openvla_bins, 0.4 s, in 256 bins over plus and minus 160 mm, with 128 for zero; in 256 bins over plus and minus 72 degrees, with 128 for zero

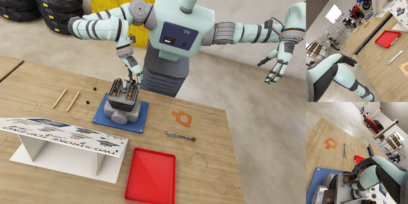R -83 -91 593, -20 58 79, 70 65 -30, 22, tips 13 22 105, 20 57 105, 6 56 105. L 435 -118 535, -20 57 79, 14 -79 60, 81, tips 13 10 103, 18 -89 104, 3 -90 105. Base. Camera 665, 20 -57 -79

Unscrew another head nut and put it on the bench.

128 128 128 128 128 128 58 128 131 128 128 127 128 128 127 128 128 128 128 128 128 128 255 128 128 128 128 128 128 128 128 128 128 128 128
